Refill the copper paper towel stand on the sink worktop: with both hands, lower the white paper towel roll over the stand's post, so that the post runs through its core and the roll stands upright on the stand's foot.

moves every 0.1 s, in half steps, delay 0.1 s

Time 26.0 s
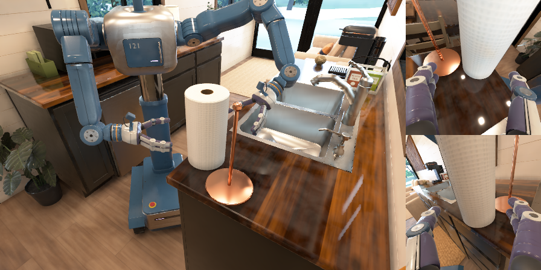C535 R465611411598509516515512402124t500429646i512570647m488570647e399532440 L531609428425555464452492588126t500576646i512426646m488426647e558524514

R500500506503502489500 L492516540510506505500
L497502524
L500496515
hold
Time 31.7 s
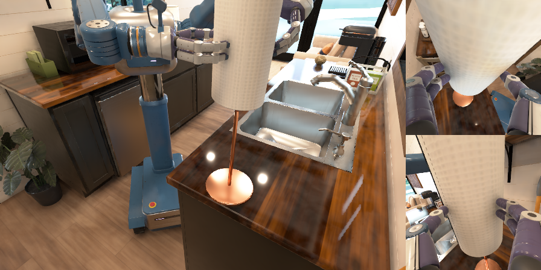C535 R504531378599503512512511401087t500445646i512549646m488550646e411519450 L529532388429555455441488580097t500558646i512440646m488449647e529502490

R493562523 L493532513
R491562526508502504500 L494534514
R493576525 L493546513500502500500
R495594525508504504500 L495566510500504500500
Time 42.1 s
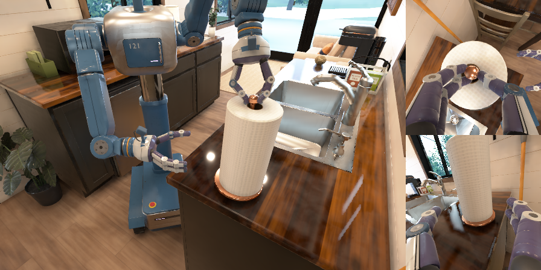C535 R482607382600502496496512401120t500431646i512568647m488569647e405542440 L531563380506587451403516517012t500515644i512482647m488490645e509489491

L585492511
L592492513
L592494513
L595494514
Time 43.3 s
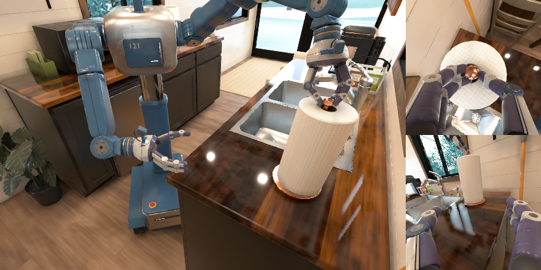C535 R482607382600503496496512401120t500431646i512568647m488569647e405542440 L579567382505588452403515518013t500516644i512482647m488490645e533511484

L498516521
L490516522
L486516523504498501500
hold
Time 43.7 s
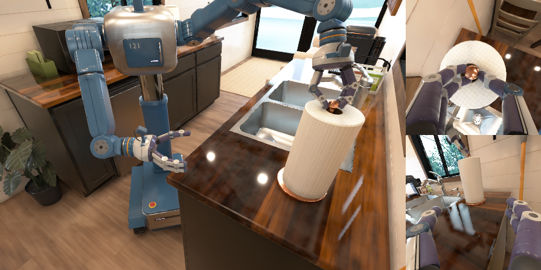C535 R482606382600502496496512401120t500431646i512568647m488569647e405542440 L581568382506587452403516518012t500515644i512482646m488490645e533513484

hold
hold
L488518521t500488495i500514495m500503499
L488520521t500496499i500505499m500501500
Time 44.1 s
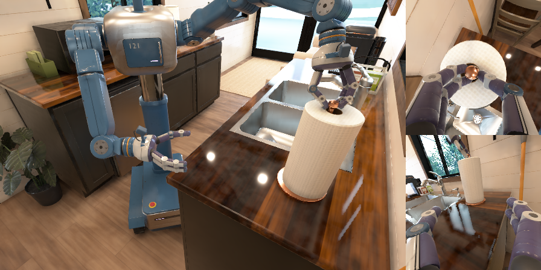C535 R482606382600502496496512401120t500431646i512568647m488569647e405543440 L581568382506587452403516517012t500515644i512482646m488491645e533513484

Lt500501500i500499500m500499500
Lt500503500i500497500m500497500
Lt500505500i500495500m500494500
Lt500518500i500483500m500477501
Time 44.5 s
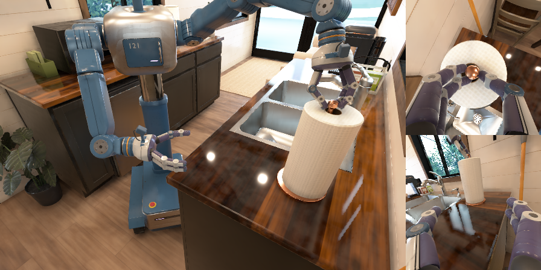C535 R482606382600502496496512401120t500431646i512568647m488569647e405543440 L581569382506587452403516517017t500519645i512480647m488489645e533513484

L488518521t500520500i500487500
Lt500519499
Lt500515500m500493501
Lt500510500
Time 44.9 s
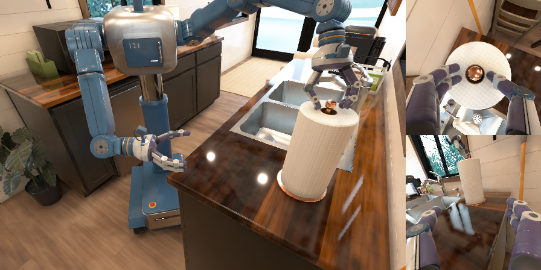C535 R482606382600502496496512401120t500431646i512568647m488569647e405543440 L581569382506588452403516517053t500538644i512467647m488468646e533513484

L490512520
L489496526503500501500t500503501m500499500
L490474535t500500501
L490450547500498500500t500493501
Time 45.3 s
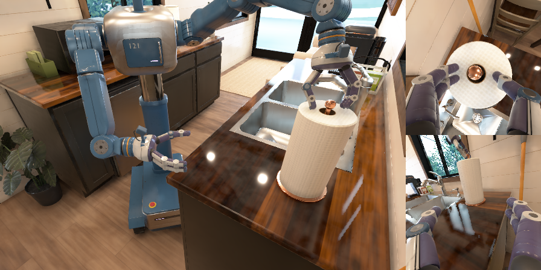C535 R482607382600502496496512401120t500431646i512568647m488569647e405543440 L581567383506587452403516518061t500545645i512466647m488466647e533510486

L490430555t500491500
L490428555
L490440549t500496500
L490454541502500499500
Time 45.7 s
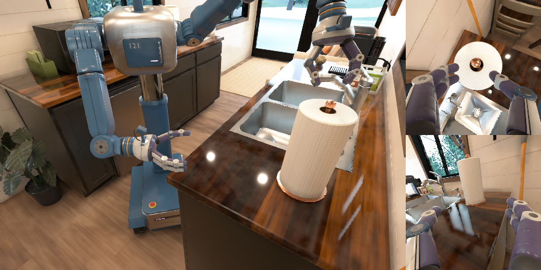C535 R482606382600502496496512401120t500431646i512568647m488569647e405543440 L580551391506587451403517517053t500536645i512466647m488466647e533501495

L493470532
L497482524
hold
hold
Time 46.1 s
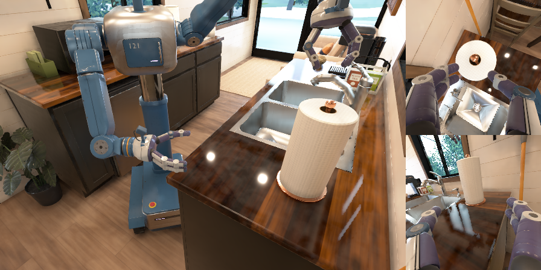C535 R482606382600502496496512401120t500431646i512568647m488569647e405543440 L579545395506587452403517518052t500535645i512466647m488466647e533499498

L499500511
hold
hold
hold
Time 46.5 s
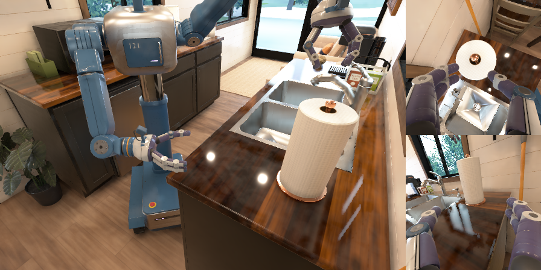C535 R482606382600502496496512401120t500431646i512568647m488569647e405542440 L579545395506587452403517518052t500535645i512466647m488466647e533499498

hold
hold
hold
hold
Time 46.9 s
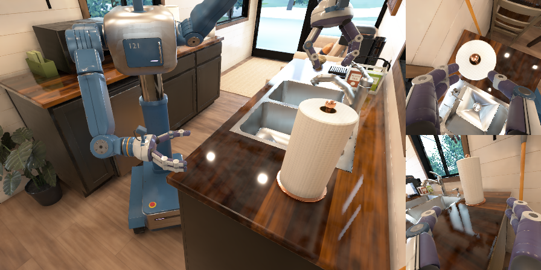C535 R482606382600502496496512401120t500431646i512568647m488569647e405542440 L579545395506587452403517518052t500535645i512466647m488466647e533499498

hold
hold
hold
hold
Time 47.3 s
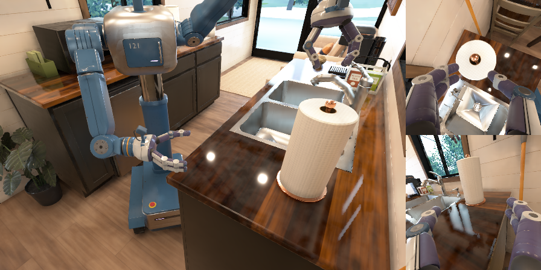C535 R482606382600502496496512401120t500431646i512568647m488569647e405542440 L579545395506587452403517518052t500535645i512466647m488466647e533499498

done
